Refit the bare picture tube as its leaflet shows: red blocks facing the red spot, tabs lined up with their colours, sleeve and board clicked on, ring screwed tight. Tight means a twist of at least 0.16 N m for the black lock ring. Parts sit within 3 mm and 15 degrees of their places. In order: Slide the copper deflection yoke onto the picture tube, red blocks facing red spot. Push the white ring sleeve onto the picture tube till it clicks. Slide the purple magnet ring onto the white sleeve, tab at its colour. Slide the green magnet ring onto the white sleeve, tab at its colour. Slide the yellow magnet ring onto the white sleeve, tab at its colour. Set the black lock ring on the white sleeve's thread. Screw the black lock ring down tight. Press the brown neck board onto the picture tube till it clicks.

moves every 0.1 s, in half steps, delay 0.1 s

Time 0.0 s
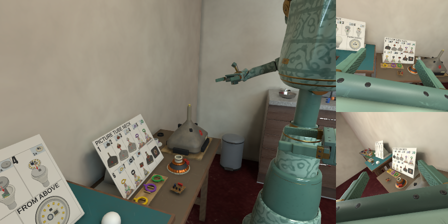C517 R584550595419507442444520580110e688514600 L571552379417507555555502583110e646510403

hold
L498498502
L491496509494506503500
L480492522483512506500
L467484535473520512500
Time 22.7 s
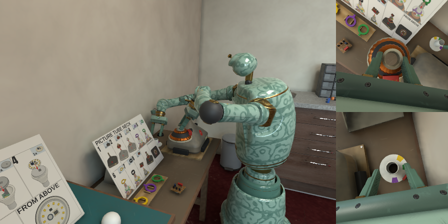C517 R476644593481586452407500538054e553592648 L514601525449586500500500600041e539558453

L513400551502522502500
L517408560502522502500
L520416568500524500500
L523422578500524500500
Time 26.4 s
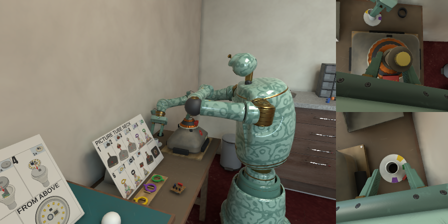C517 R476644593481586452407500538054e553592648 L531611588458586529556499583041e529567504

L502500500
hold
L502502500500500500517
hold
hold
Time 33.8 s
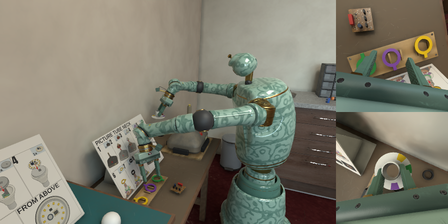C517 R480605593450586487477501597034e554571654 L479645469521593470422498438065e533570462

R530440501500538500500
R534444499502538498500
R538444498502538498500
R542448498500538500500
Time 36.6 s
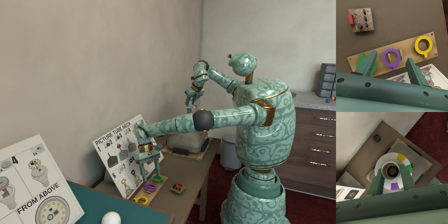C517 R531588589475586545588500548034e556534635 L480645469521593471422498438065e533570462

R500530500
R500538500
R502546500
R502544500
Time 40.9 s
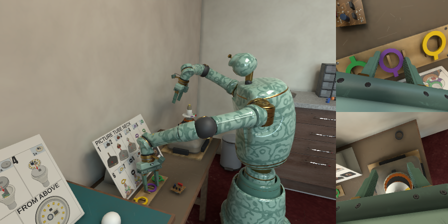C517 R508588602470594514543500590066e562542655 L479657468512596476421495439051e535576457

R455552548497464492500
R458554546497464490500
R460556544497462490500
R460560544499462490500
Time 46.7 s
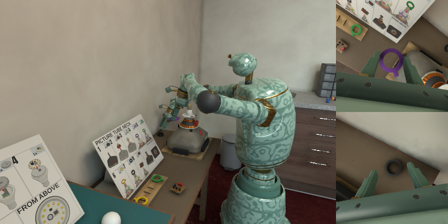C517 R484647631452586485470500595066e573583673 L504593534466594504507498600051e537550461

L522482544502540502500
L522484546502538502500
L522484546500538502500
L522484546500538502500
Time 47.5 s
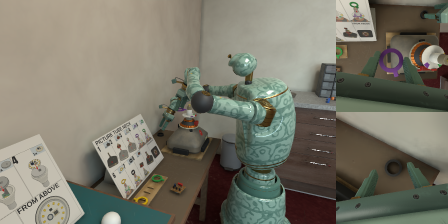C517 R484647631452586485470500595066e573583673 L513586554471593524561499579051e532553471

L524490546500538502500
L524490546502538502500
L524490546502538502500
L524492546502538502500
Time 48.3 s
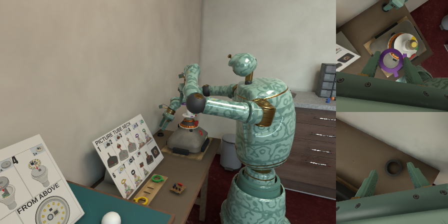C517 R484647631452586485470500595066e573583673 L523582574488592537595499532051e529559487

L526502547502538500500
L524506544502538500500
L522508540504534500500
L519508530502526500500
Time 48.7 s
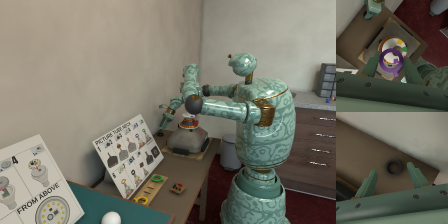C517 R484647631452586485470500595066e573583673 L529583585499592540600499503051e528564497

L514506519502518500500
L507502511502510500500
hold
hold
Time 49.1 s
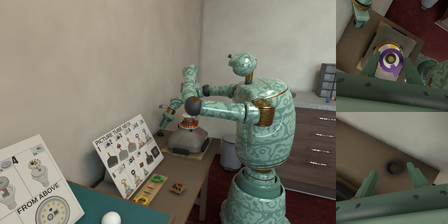C517 R484647631452586485469500595066e573583673 L531585589505591541599499489051e528567502

hold
L502516498
L502532500
L502542500
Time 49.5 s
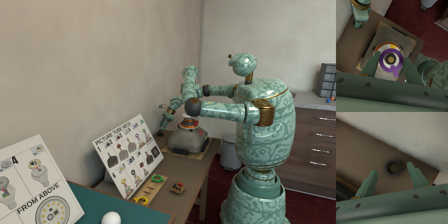C517 R484647631452586485469500595066e573583673 L532587589505591541599499489051e528568502

L502542500
L502534500
L500526500
L502526498
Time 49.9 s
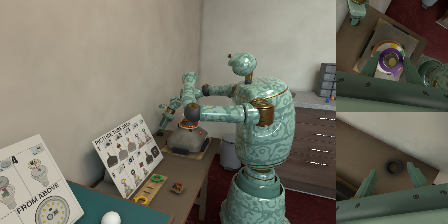C517 R484647631452586485469500595066e573583673 L532595590505591541599499489051e528575501

L502528498
L500530500
L500530500
L502526500
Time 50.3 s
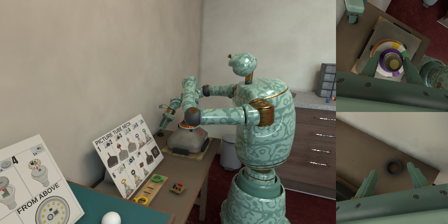C517 R484647631452586485470500595066e573583673 L532602590505591541599499489051e528579501

L502518498
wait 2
L500500500
hold
L500500500500500502510
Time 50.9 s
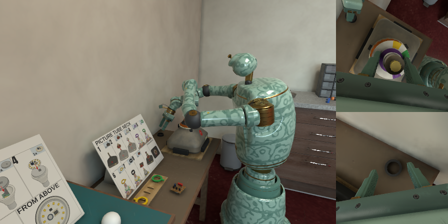C517 R484647631452586485470500595066e573583673 L532605589506591541599499489051e529583500

L500500500500500502508
hold
hold
hold
hold
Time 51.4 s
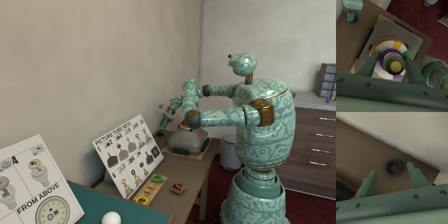C517 R484647631452586485469500595066e573583673 L532605590505591541599500489059e529583500

L499484484
L495470465
L488468439500496500500
L481478418500492500500
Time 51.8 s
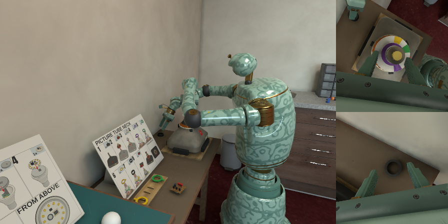C517 R484647631452586485469500595066e573583673 L531601585505591541599500489059e528581497

L472492407502482500500
L467506403502472500500
L461518402502466498500
L458528406502466498506
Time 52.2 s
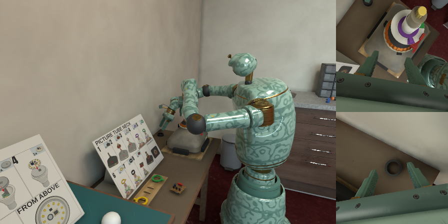C517 R484647631452586485469500595066e573583673 L524601565498590543600500505059e529580478

L456536408502464500500
L456540412502466502500
L456544414504466500500
L456546416504466500500
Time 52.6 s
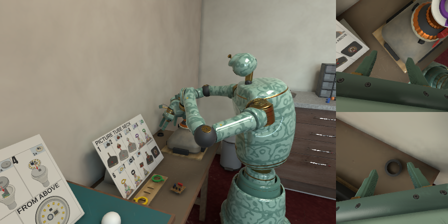C517 R484647631452586485469500595066e573583673 L515609545486589543595500530065e536586458

L454548413502464502500
L454548415502464502500
L455552418502466502500
L455552420502466502500
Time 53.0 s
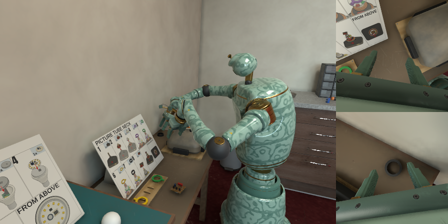C517 R484646631452586485469500595066e573583673 L504619527475588540584499554065e547592444

L453552417502466502500
L455552418502466502500
L455554418502464504500
L455552418502464504500
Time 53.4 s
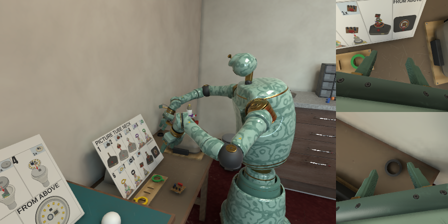C517 R484646631452586485469500595066e573583673 L495631509464587534568499574065e557596435

L457550418502466504500
L459546420502468504500
L470536437500476502500
L478522454500482502500
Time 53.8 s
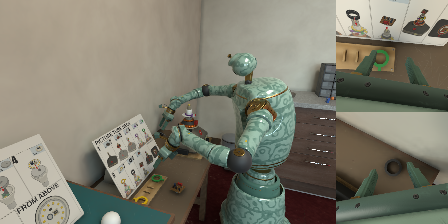C517 R484646631452586485469500595066e573583673 L485642492455586525548500588065e564598430

L490510477500490502500
hold
hold
hold
L500518500500498500500
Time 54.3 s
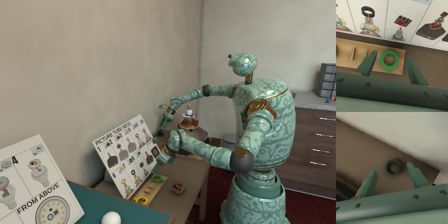C517 R484647631452586485470500595066e573583673 L483644487453586522542500591065e565598429

L498536500500496500500
L500544502500496500500
L500542502500496500500
L502538500
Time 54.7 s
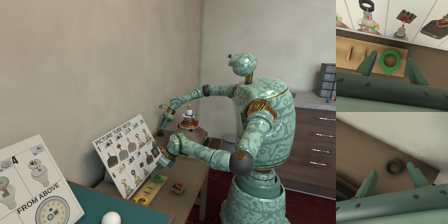C517 R484647631452586485469500595066e573583673 L483650488453586521540500592065e565601430

L502530500
L500516500
hold
hold
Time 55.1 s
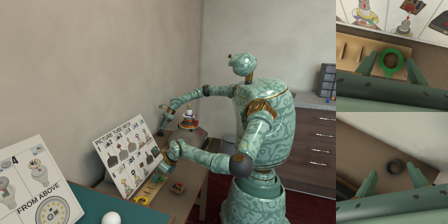C517 R484647631452586485469500595066e573583673 L483657488453586520539500592065e566604432

L502498500500500500460
L502498498500500500460
L502498498500500500460
L500498500500500500490
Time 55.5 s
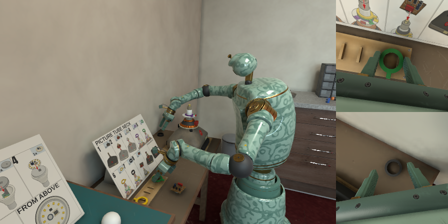C517 R484647631452586485470500595066e573583673 L483657488453586520539500592051e566604432

L500498500500500500490
L500498500500500500490
hold
hold
L502500500
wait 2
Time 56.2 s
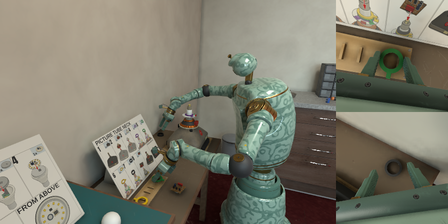C517 R484647631452586485469500595066e573583673 L483657488453586520539500592051e566604432

hold
L504476504500498500500
L507450511
L512424525500492500500
L518412542500486500500
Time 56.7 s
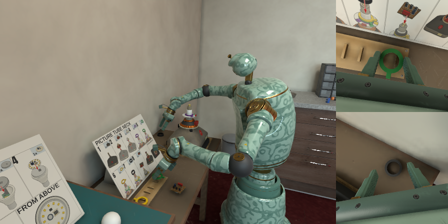C517 R484647631452586485469500595066e573583673 L484652488452586520538500592051e565602431

L525408555500482500500
L531412561500482500500
L532416567500482500500
L534418571500482498500
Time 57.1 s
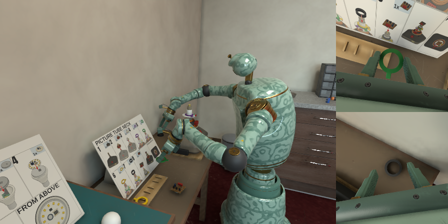C517 R484647631452586485470500595066e573583673 L488633499450585514527500596051e559598434

L535424574500482498500
L537426578500482500500
L537430580500482500500
L537432580500482498500
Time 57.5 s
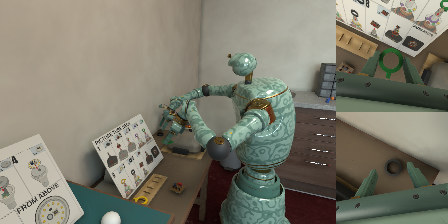C517 R484647631452586485470500595066e573583673 L496617515448585507514500599051e545591445

L539434580500480498500
L541436582502480500500
L542440586502482500500
L544444586500482498500
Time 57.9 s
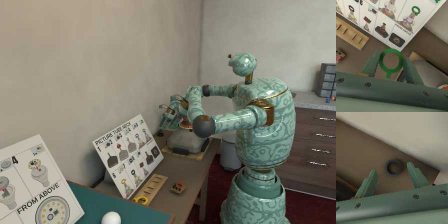C517 R484647631452586485470500595066e573583673 L504603532448585500500500600051e533573462

L544448588500482498500
L544450588502482500500
L546454591502482500500e512426610
L546460593502482500500e522434610
